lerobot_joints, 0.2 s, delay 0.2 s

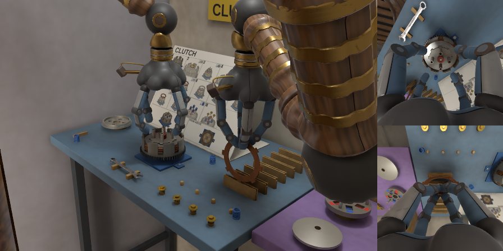R joints 27 28 -62 103 27 -114 15, 602 -54 958, 0 -1 -100, 87 49 -1, 1, tips 0 -9 177, 10 0 177, -1 11 178, -11 2 178. L joints 37 90 -127 97 84 -54 -44, 652 211 932, 0 1 -100, 28 96 0, 99, tips 0 59 179, 56 0 179, 1 -60 180, -57 0 179. Torso joints 514. Base. Camera -146 -354 1307, 80 48 -36, 52 -86 1
{"right_j1.pos": 26.7, "right_j2.pos": 28.4, "right_j3.pos": -61.9, "right_j4.pos": 102.6, "right_j5.pos": 27.0, "right_j6.pos": -114.3, "right_j7.pos": 14.8, "right_grip.pos": 1, "right_thumb_x.pos": 0.0, "right_thumb_y.pos": -9.5, "right_thumb_z.pos": 177.0, "right_index_x.pos": 10.1, "right_index_y.pos": 0.1, "right_index_z.pos": 177.0, "right_middle_x.pos": -1.1, "right_middle_y.pos": 11.3, "right_middle_z.pos": 177.6, "right_ring_x.pos": -10.8, "right_ring_y.pos": 1.7, "right_ring_z.pos": 177.9, "left_j1.pos": 36.7, "left_j2.pos": 90.1, "left_j3.pos": -127.0, "left_j4.pos": 97.4, "left_j5.pos": 84.3, "left_j6.pos": -53.7, "left_j7.pos": -43.5, "left_grip.pos": 51, "left_thumb_x.pos": 0.0, "left_thumb_y.pos": 59.0, "left_thumb_z.pos": 179.3, "left_index_x.pos": 56.2, "left_index_y.pos": 0.0, "left_index_z.pos": 178.9, "left_middle_x.pos": 0.6, "left_middle_y.pos": -59.8, "left_middle_z.pos": 179.7, "left_ring_x.pos": -57.4, "left_ring_y.pos": -0.2, "left_ring_z.pos": 179.0, "t1.pos": 513.9, "forward.pos": 0.0, "left.pos": 0.0, "turn_left.pos": 0.0}

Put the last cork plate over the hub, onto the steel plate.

{"right_j1.pos": 33.2, "right_j2.pos": 25.3, "right_j3.pos": -71.4, "right_j4.pos": 112.7, "right_j5.pos": 19.9, "right_j6.pos": -106.3, "right_j7.pos": 8.2, "right_grip.pos": 0, "right_thumb_x.pos": 0.0, "right_thumb_y.pos": 22.6, "right_thumb_z.pos": 151.9, "right_index_x.pos": -32.3, "right_index_y.pos": 0.5, "right_index_z.pos": 137.7, "right_middle_x.pos": -0.2, "right_middle_y.pos": -33.8, "right_middle_z.pos": 136.6, "right_ring_x.pos": 35.6, "right_ring_y.pos": 0.1, "right_ring_z.pos": 135.6, "left_j1.pos": 41.8, "left_j2.pos": 92.1, "left_j3.pos": -118.4, "left_j4.pos": 94.6, "left_j5.pos": 104.5, "left_j6.pos": -61.4, "left_j7.pos": -50.4, "left_grip.pos": 48, "left_thumb_x.pos": 0.0, "left_thumb_y.pos": 56.9, "left_thumb_z.pos": 179.3, "left_index_x.pos": 56.2, "left_index_y.pos": -0.2, "left_index_z.pos": 179.0, "left_middle_x.pos": 0.0, "left_middle_y.pos": -56.7, "left_middle_z.pos": 179.2, "left_ring_x.pos": -56.7, "left_ring_y.pos": 0.1, "left_ring_z.pos": 179.1, "t1.pos": 513.8, "forward.pos": 0.0, "left.pos": 0.0, "turn_left.pos": 0.0}
